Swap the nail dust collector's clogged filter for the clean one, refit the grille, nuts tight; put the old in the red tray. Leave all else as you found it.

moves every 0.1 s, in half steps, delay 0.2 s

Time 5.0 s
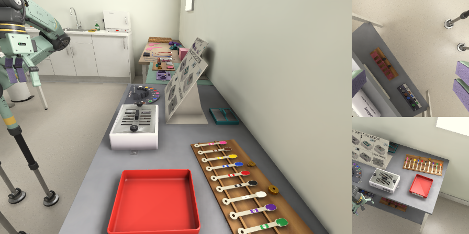C530 R382555386504598483414512549120e358530477

hold
B504501500
B514502500
B528504500
B542507500
B552509500
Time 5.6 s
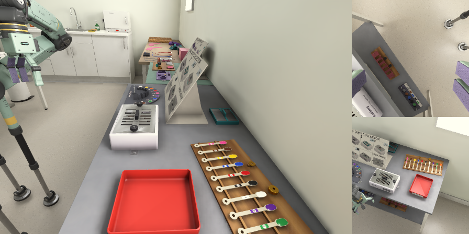C530 R385555386505598483414513549120e360530477

B557509500
B559509500
B557509500
B553509500
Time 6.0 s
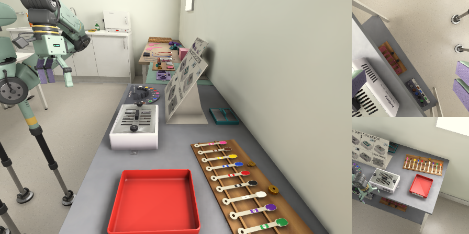C530 R406555388504598483414512549120e381530479

B543507500
B531505500
B517503500
hold
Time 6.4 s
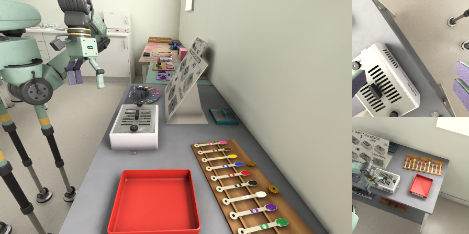C530 R431555389504598483414512550120e404530480

hold
hold
hold
hold
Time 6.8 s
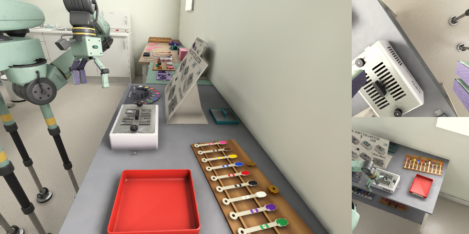C530 R433555390504598483414512550120e409530480

hold
R518500492502522498460
R540500481504546498460
R560502471508568496460
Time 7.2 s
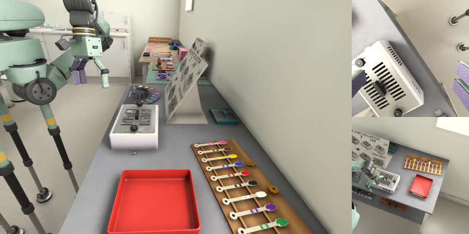C530 R433555390504598483414512550120e409530480

R574502465510584494460
R579504461510594494460e575512431
R581506461510596494464e555498433
R581508463510596492500e539486437
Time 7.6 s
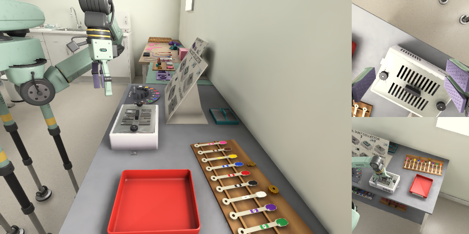C530 R447555383499599488454510588096e425535470

R580512465508594492500e539496437
R576520467508592492500e533498444
R568530469508584492500e527502452
R540534481506554494500e518510476
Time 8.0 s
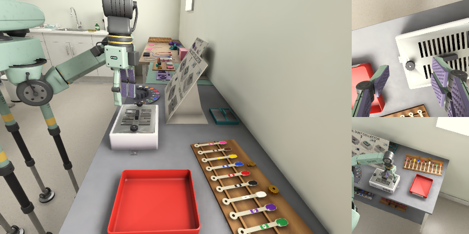C530 R464557375497600496525505597064e435534456

R514536494502524496500
R502522500500508496500
R500508500
hold
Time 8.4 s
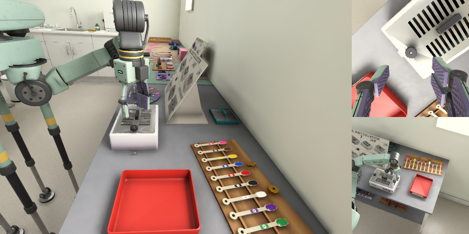C530 R471565372499600500556500583064e440536449

hold
R498516504500504500472
R494532506500512500500
R492540506500520500500
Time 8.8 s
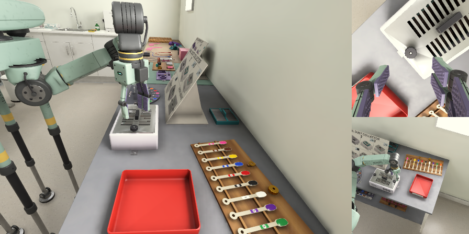C530 R471565372500600500557500582064e440537449

R490542506498524500500e494516522
R492542506500518500500e486498522
R494538506500512500500e490500516
R496534502e498510510
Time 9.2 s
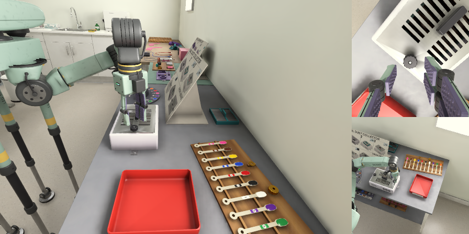C530 R470575373500600500568500573038e440541453

R500530502e502514506
R500516500
hold
R500500500
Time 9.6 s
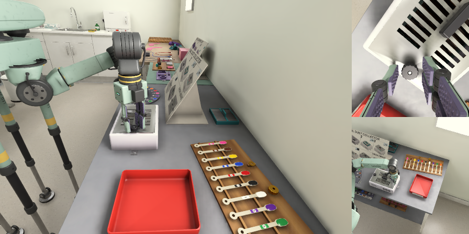C530 R469581374500600500571500571036e439542456

hold
R500500500500500500478
R500500500500496500500
R500500500500490500500
R500500500500472500500
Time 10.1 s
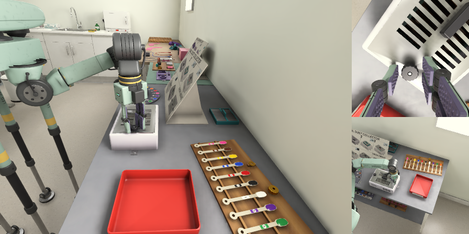C530 R469582374500600500571500571035e439543456

R502498502500450500500
R502498502500422500500
R502498502500400500500
R502498502500390500500
